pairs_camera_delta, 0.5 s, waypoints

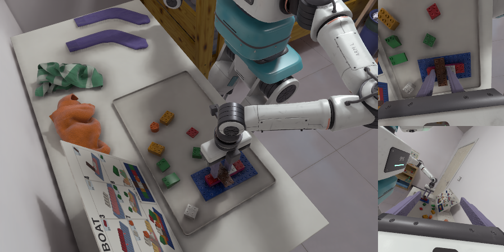R -135 -505 865, 28 82 -49, -88 2 -47, 128. L 97 133 837, 0 57 82, 88 -39 27, 38. Base. Camera 814, 0 -57 -82

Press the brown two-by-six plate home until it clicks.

R: position x=+0 y=+0 z=+0 | L: position x=+1 y=-5 z=-11 rotation rx=-0.3 ry=-0.1 rz=+0.7
